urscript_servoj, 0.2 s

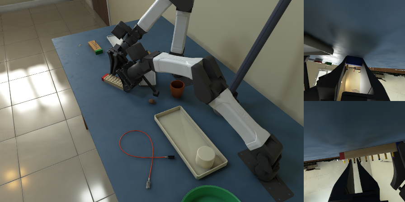R joints -37 -5 146 -1 41 -44, 369 -395 832, 79 36 -50, -43 90 -2, 14. L joints 67 62 44 29 97 6, 332 -288 814, 40 -59 -70, 84 55 1, 40. Camera 567 536 1530, -29 -67 -69, -92 40 0
servoj([-0.6428, -0.0848, 2.5564, -0.0169, 0.7102, -0.7694]) # right
rq_move(209) # right
servoj([1.1646, 1.0865, 0.7694, 0.4987, 1.7007, 0.1125]) # left
rq_move(121) # left

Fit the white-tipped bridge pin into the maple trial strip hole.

servoj([-0.6473, -0.1324, 2.5374, 0.0531, 0.7101, -0.7734]) # right
servoj([1.1640, 1.0862, 0.7703, 0.4985, 1.7040, 0.1116]) # left
rq_move(19) # left
